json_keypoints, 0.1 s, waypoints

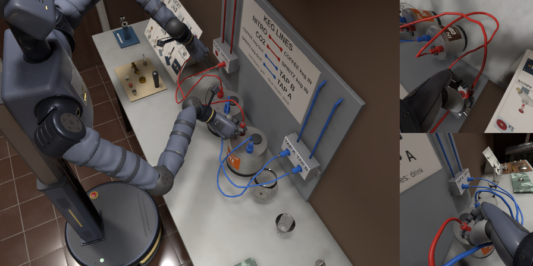R 650 -112 1078, 75 21 -62, 24 -97 -4, 3, tips 13 35 124, 16 60 125, 7 45 63, -10 43 56, -22 42 51. L 608 295 1113, 57 60 -56, -21 77 61, 5, tips 19 -33 124, 19 -61 125, 7 -45 63, -10 -43 56, -22 -42 50. Base. Camera 277 -844 2180, 15 55 -82, 96 -27 0
{"right": {"points": [559.9, -137.6, 1152.5, 647.5, -100.7, 1078.4, 653.2, -123.1, 1077.5], "thumb": [13.5, 34.5, 124.0], "index": [16.4, 60.5, 125.3], "middle": [6.8, 44.9, 62.5], "ring": [-9.8, 42.8, 55.8], "little": [-21.6, 41.6, 51.0]}, "left": {"points": [540.2, 223.0, 1181.0, 605.8, 304.3, 1120.7, 610.8, 285.4, 1105.8], "thumb": [18.8, -33.2, 123.8], "index": [19.0, -60.8, 124.9], "middle": [6.6, -44.9, 63.1], "ring": [-10.1, -43.5, 55.6], "little": [-21.9, -41.6, 50.4]}, "base": [0.0, 0.0, 0.000]}

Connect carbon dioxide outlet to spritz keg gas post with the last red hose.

{"right": {"points": [561.1, -136.0, 1139.5, 647.0, -101.2, 1062.7, 651.9, -120.6, 1062.0], "thumb": [20.6, 74.2, 103.0], "index": [23.9, 22.2, 103.4], "middle": [6.7, 45.2, 63.3], "ring": [-10.2, 42.2, 56.2], "little": [-21.1, 41.6, 51.3]}, "left": {"points": [542.5, 222.7, 1180.4, 608.7, 301.9, 1118.3, 612.8, 286.5, 1106.2], "thumb": [20.5, -55.5, 115.0], "index": [19.6, -39.1, 115.9], "ring": [-10.2, -43.7, 55.4], "little": [-21.5, -41.6, 50.4]}, "base": [0.2, 0.0, 0.001]}
